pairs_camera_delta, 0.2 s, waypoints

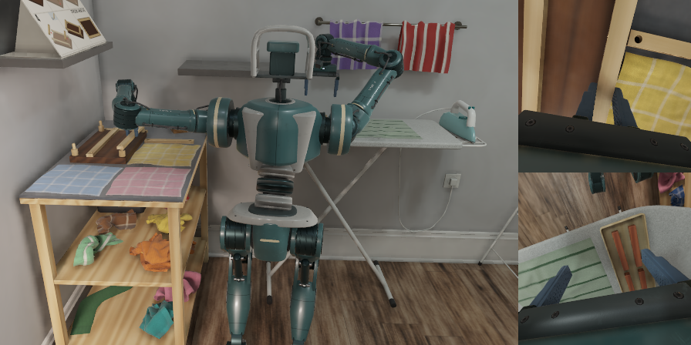R 258 -334 1874, -3 92 39, -99 -7 8, 110. L -535 -166 1880, -4 82 57, 100 4 1, 25. Base. Camera 660, 3 -92 -39

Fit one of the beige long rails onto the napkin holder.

R: position x=-1 y=-1 z=+0 rotation rx=-0.1 ry=+0.0 rz=-0.1 | L: position x=-1 y=+12 z=+5 rotation rx=-0.6 ry=-0.1 rz=-0.3 grip=-14 | base forward=+0 left=+0 turn_left=+0.0
